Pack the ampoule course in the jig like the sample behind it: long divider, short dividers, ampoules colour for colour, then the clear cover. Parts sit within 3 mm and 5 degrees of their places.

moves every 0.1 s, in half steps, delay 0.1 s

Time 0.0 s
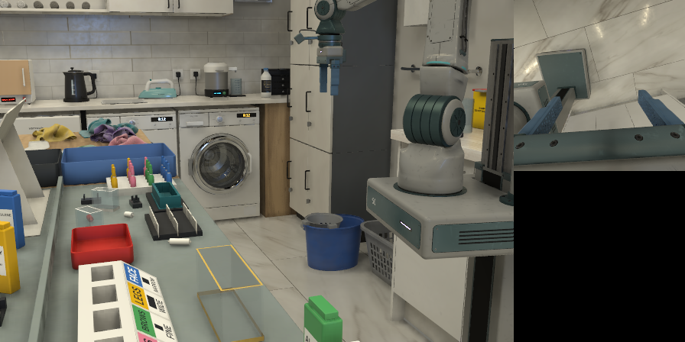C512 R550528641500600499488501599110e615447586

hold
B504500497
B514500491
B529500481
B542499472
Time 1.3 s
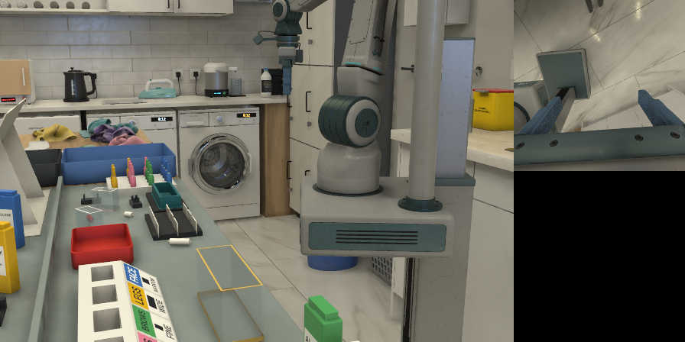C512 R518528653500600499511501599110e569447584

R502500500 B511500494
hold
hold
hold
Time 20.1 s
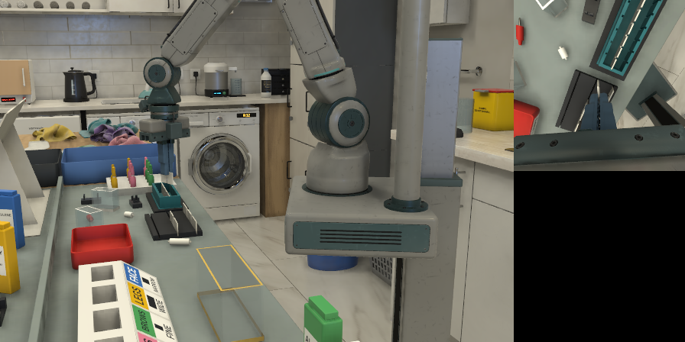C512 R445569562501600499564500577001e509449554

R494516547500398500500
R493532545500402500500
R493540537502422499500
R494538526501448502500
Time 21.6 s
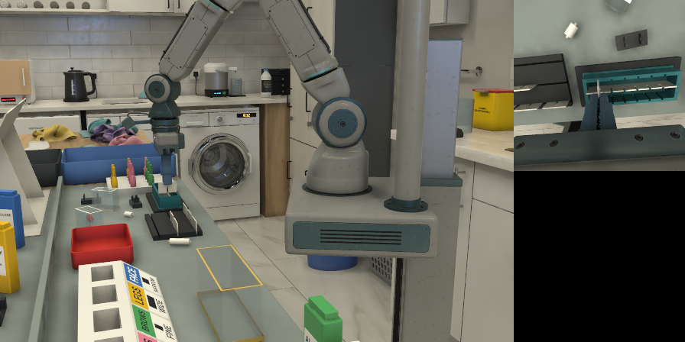C512 R443578576501600499472501596001e500453564

R502502501
R502502499
R502502499
R500504500
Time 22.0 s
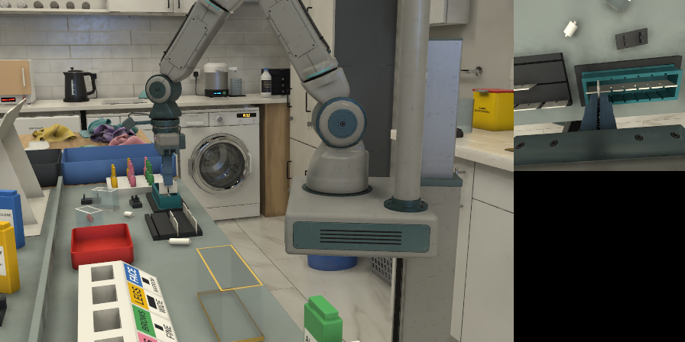C512 R444579576501600499472501596001e500453564

R500506500
R500506500
R500506500
R500510500
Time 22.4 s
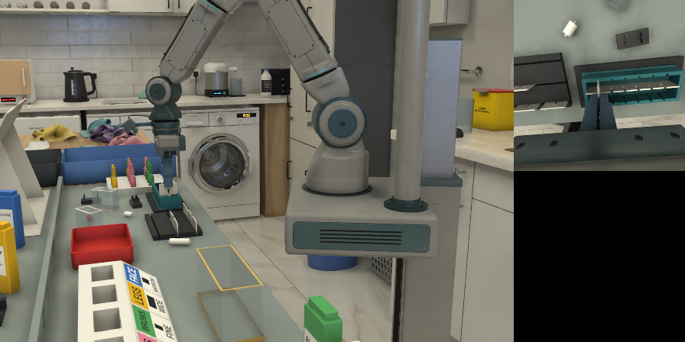C512 R444580576501600499472501596001e499454564

R499510498
R499510498
R500510500
R500512500
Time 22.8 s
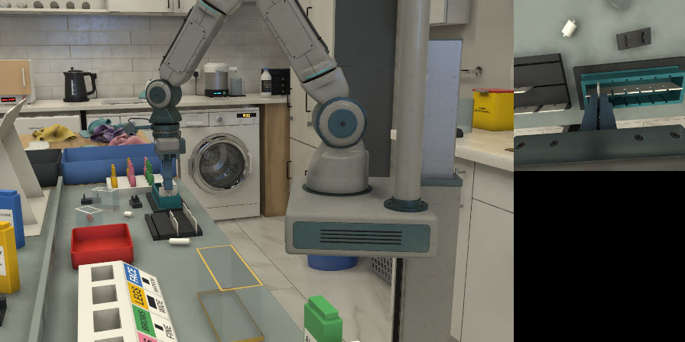C512 R444582576501600499472501596001e498454564

R500512500
R500510500
R500506500
hold
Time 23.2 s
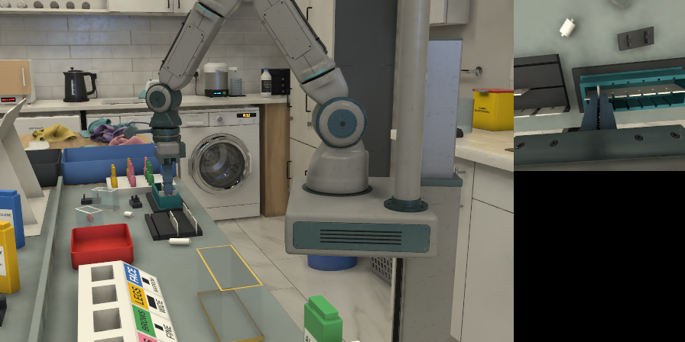C512 R444584576501600499472501596001e496456564

hold
R502502499500500500512
hold
hold
hold
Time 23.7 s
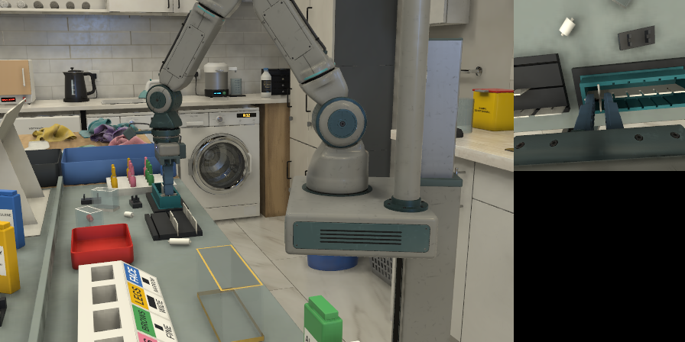C512 R444584576501600499472501596013e496456564

R499492498500502500500
R499480496500504500500
R503474487500516500500
R507484469500540500500
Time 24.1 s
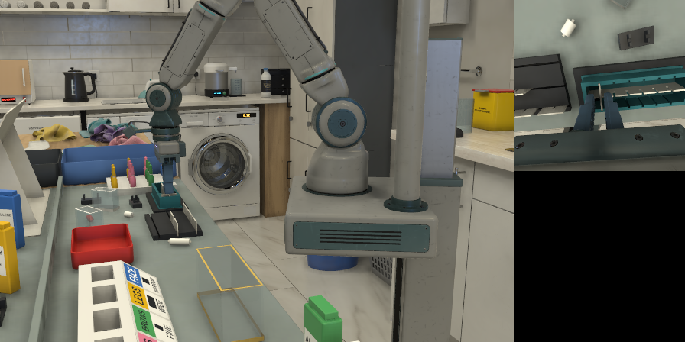C512 R444582575501600499475501597013e499454563

R510494450500564500500e511494456
R513498437500580500500e513496445
R515498430500590500500
R514500428500594500500
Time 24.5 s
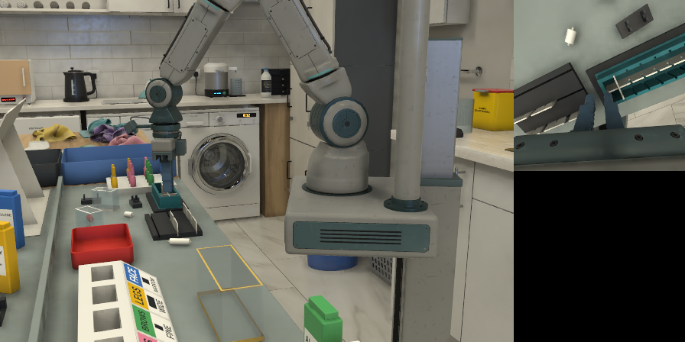C512 R446580566501600499515501599013e500453555

R512500427500596500500
R514502426500596500500
R515502432500590500500
R514504441498578501500
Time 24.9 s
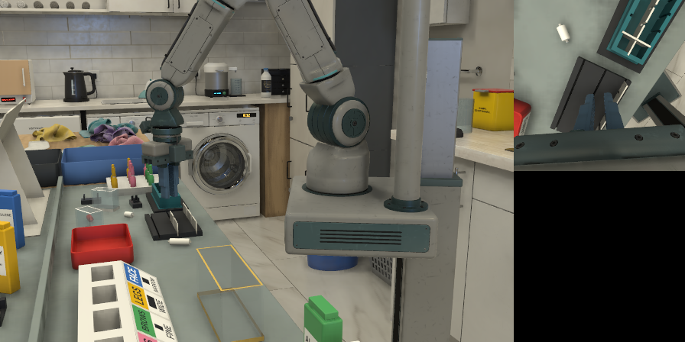C512 R449580549501600500580500560013e505453541

R509510456498558501500
R504518476500532500500
R502520491500514500500
R499512498
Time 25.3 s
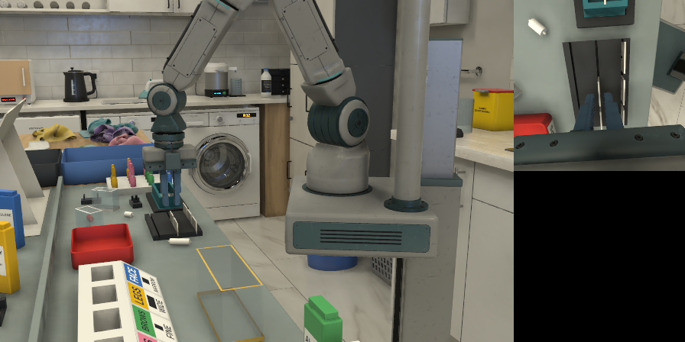C512 R451582541501600500595499530013e505455536

hold
hold
R500508500
R501516502
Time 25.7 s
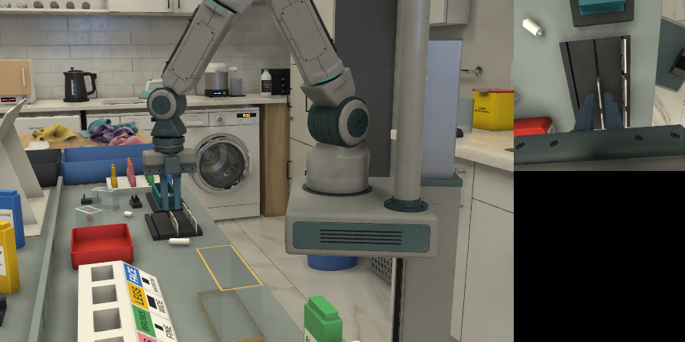C512 R451584541500600499596500528013e504455536

R501520502
R500516500
R502510499
R502504499500498500487
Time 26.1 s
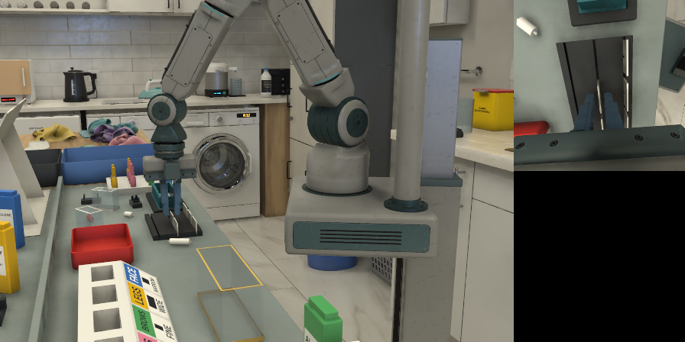C512 R451588541501600499596500528013e501457535

R500502500
R500500500500500500500
hold
R500498500
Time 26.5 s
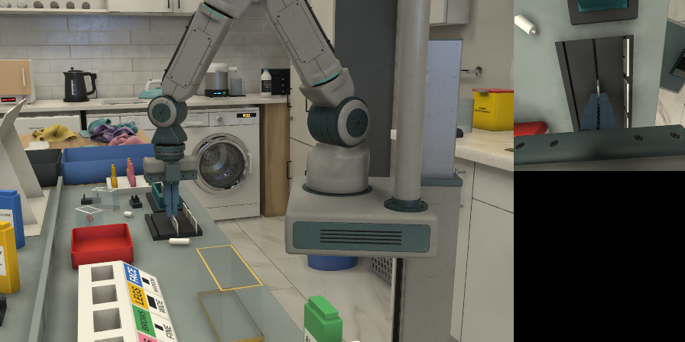C512 R451588541501600499596500528001e501457535

R500482500
R501460502
R501436504500498500500
R498424509500492500500
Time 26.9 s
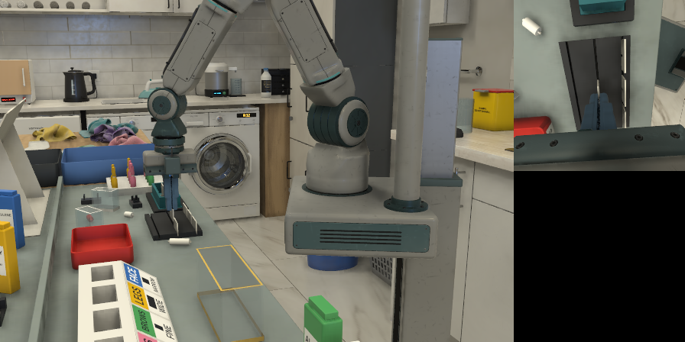C512 R451580541501600499596500529001e507454537

R492442527500470500500
R490470548500448500500
R487490568502426499500
R483496579502412499500
